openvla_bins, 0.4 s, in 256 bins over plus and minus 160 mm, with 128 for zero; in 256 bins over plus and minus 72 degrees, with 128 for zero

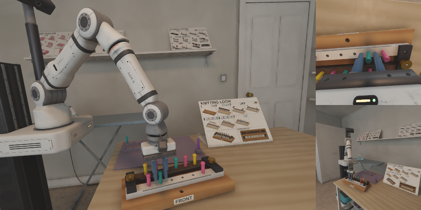R 9 245 502, 7 99 15, -97 10 -24, 25. Base. Camera 406, -6 -99 -15

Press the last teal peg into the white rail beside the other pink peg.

126 111 127 128 128 128 59 128 128 128
